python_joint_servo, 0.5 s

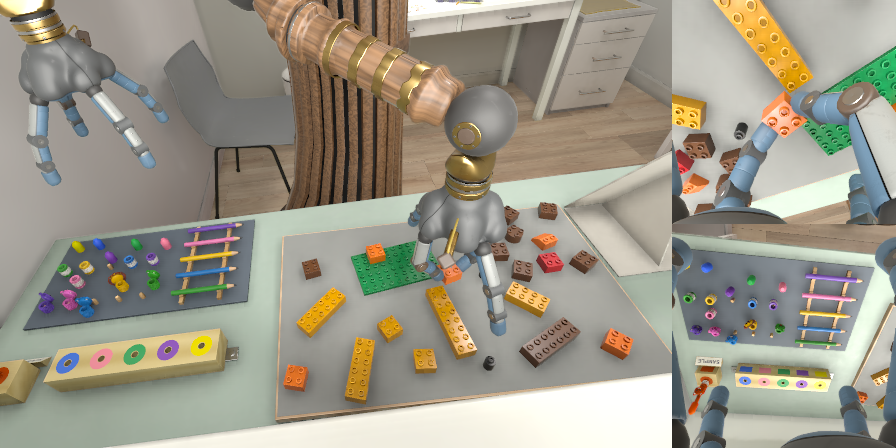R joints 35 43 -88 100 43 -99 -30, 585 -39 269, 0 0 -100, 0 100 0, 195, tips 0 -110 179, 109 0 179, 0 109 179, -109 0 179. L joints -26 39 115 93 -35 -75 59, 398 551 77, 1 1 -100, 82 -57 0, 25, tips 0 22 178, 126 0 172, 0 -22 178, -127 0 171. Torso joints 612. Base. Camera 807 642 595, -55 -45 -71, -56 82 -9
right.servo_j([0.619, 0.746, -1.541, 1.749, 0.755, -1.721, -0.519])
right.gripper.move(0.195)
right.move_thumb(0.000, -0.110, 0.179)
right.move_index(0.109, 0.000, 0.179)
right.move_middle(0.000, 0.109, 0.179)
right.move_ring(-0.109, 0.000, 0.179)
left.servo_j([-0.452, 0.686, 2.014, 1.615, -0.619, -1.317, 1.032])
left.gripper.move(0.025)
left.move_thumb(0.000, 0.022, 0.178)
left.move_index(0.126, 0.000, 0.172)
left.move_middle(0.000, -0.022, 0.178)
left.move_ring(-0.127, 0.000, 0.171)
torso.move(0.612)
base.move(0.000, 0.000, 0.000)

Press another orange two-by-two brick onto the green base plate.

right.servo_j([0.620, 0.745, -1.541, 1.749, 0.754, -1.720, -0.520])
left.servo_j([-0.607, 0.682, 2.129, 1.661, -0.581, -1.300, 0.941])
left.gripper.move(0.010)
left.move_thumb(0.000, -0.003, 0.163)
left.move_index(0.115, 0.000, 0.177)
left.move_middle(0.000, 0.014, 0.154)
left.move_ring(-0.115, 0.000, 0.177)
